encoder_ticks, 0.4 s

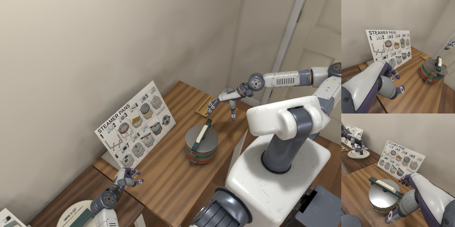R joints 23 94 -39 126 111 -32 -2, 405 -267 257, -13 41 -90, 89 45 7, 96, tips 16 -12 123, 21 106 124, 4 107 126, -12 107 122, -28 104 103. L joints 11 59 -22 108 105 -49 6, 460 202 202, -26 -72 -64, -94 34 0, 11, tips 15 -29 124, 15 -65 125, 7 -43 74, -10 -41 66, -22 -39 60. Torso joints 851. Base. Camera -30 459 1233, 48 -44 -76, -70 -71 -3
2306,3112,1601,3478,3309,1684,2021,96,16,-12,123,21,106,124,4,107,126,-12,107,122,-28,104,103,2172,2723,1801,3273,3241,1488,2119,11,15,-29,124,15,-65,125,7,-43,74,-10,-41,66,-22,-39,60,851,0,0,2048

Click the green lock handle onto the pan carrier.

2358,3221,1511,3447,3567,1686,1768,96,16,-12,123,21,106,124,4,106,125,-12,106,122,-28,104,103,2174,2723,1800,3273,3240,1487,2120,11,15,-29,124,15,-65,125,6,-43,73,-10,-41,66,-21,-39,60,851,0,0,2048
